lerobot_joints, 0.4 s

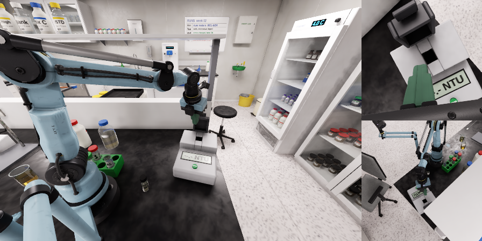R joints 17 9 102 10 74 148, 438 -93 205, 32 8 -94, 24 -97 0, 0. Camera 63 -376 489, 60 61 -52, 71 -70 0
{"j1.pos": 16.7, "j2.pos": 9.4, "j3.pos": 101.6, "j4.pos": 10.2, "j5.pos": 73.6, "j6.pos": 148.1, "grip.pos": 0}

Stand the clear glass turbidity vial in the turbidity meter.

{"j1.pos": 24.4, "j2.pos": -9.8, "j3.pos": 104.8, "j4.pos": 15.8, "j5.pos": 76.6, "j6.pos": 130.7, "grip.pos": 43}
